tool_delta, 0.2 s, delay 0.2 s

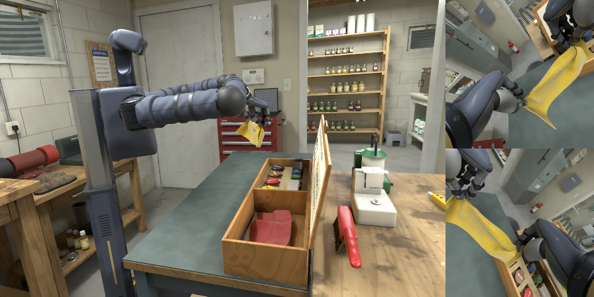R 146 207 1189, 9 100 3, 93 -9 35, 0, tips 13 48 121, 18 56 125, 2 57 125, -13 51 122, -28 53 110. L 126 207 1362, 9 100 2, -98 8 16, 0, tips 17 -37 125, 21 -52 126, 8 -49 126, -13 -47 122, -28 -49 110. Base. Camera 432, -2 25 97, 100 7 0

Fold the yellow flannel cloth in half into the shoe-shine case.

R460491499499500491500t507524487i502482492m502491496r500500500l500501500 L545502497501498490500t503462480i498523489m496511494r500500500l501499500 B500500500
